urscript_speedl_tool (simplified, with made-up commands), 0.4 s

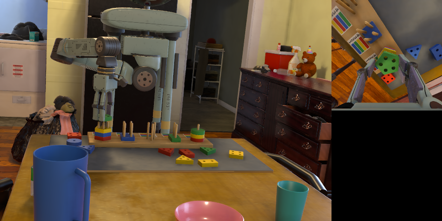R -198 332 1465, 0 100 0, -40 0 -92, 57. Base. Camera 451, 2 20 98, 100 -8 0

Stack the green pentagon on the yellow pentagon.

speedl(in_tool([0.002, 0.001, 0.041, 0.00, 0.00, 0.00]), a=5)
rq_move(150)
set_base([0.000, 0.000, 0.000])
